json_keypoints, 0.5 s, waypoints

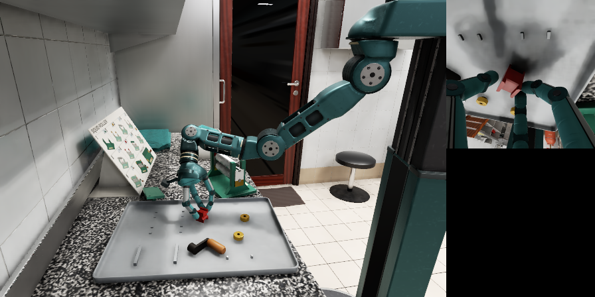R 534 120 876, -38 14 -91, -34 -94 0, 28, tips 0 -46 152, 9 5 152, -9 5 153. Base. Camera 334 875 1358, 17 -93 -33, -98 -18 1
{"arm": {"points": [580.0, 103.8, 986.2, 542.2, 142.5, 876.5, 526.2, 97.5, 876.5], "thumb": [0.0, -45.7, 152.1], "index": [9.0, 5.2, 152.3], "middle": [-9.1, 5.2, 152.6]}, "base": [0.0, 0.0, 0.000]}

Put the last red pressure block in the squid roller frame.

{"arm": {"points": [580.4, 105.5, 981.9, 540.4, 139.8, 872.4, 527.4, 104.1, 872.6], "thumb": [0.0, -30.7, 152.1], "index": [9.3, 5.1, 152.2], "middle": [-9.1, 5.0, 152.6]}}
